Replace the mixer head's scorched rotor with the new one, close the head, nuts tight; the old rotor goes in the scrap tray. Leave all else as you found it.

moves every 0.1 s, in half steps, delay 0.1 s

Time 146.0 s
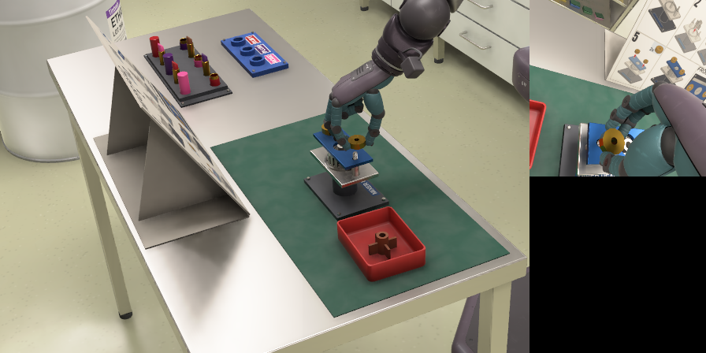C533 R521691564500600500400500504022t515527624i525564626m507564625r490542556l478542551e607584603

hold
hold
R501502503
R501504503
R501506503
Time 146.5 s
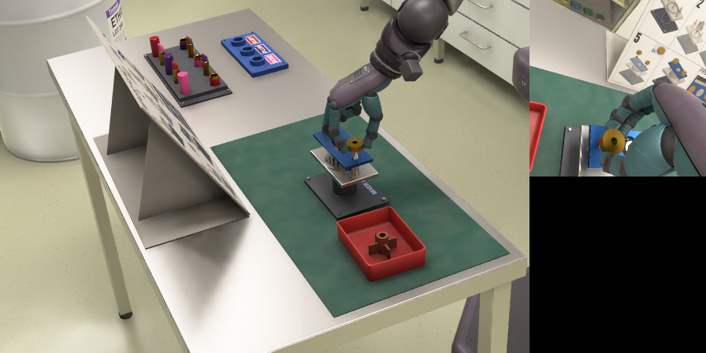C533 R521692564500600500400500504022t515527624i525564626m507564625r490543556l478542551e607584603

R501508503
R501508503
R501508503
R502508501
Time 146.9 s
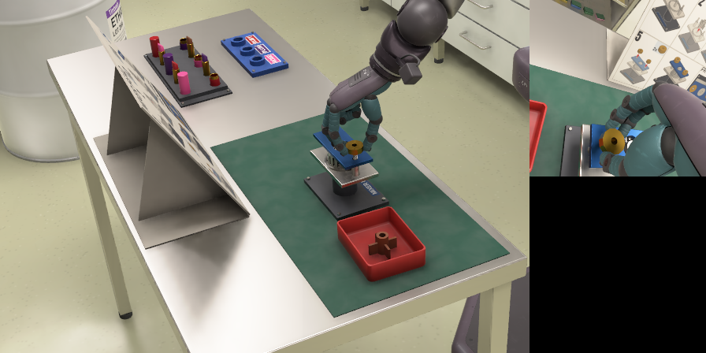C533 R520693564500600500400500504022t515527624i525564626m507564625r490543556l478542551e606585602

R502508501500502500500
R502504501500512500500
R501502503500530500500
R501500503500564500500
